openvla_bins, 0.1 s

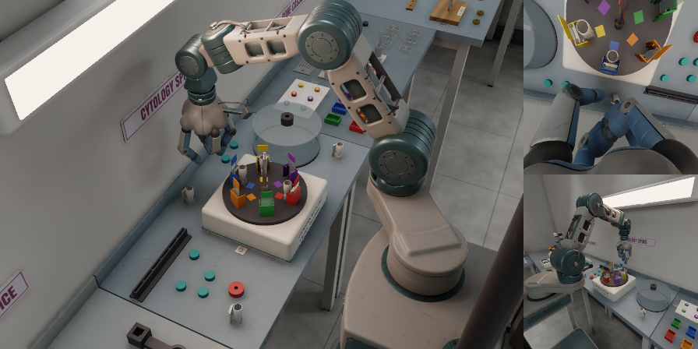R -122 -49 1339, 3 72 69, -86 37 -35, 34, tips 0 -26 158, -23 0 96, 0 27 157, 16 0 128. Base. Camera 1055, -1 -72 -69

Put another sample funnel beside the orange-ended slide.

116 141 139 128 122 123 54 128 128 128 128 128 128 128 128 128 128 128 128 128 128 128
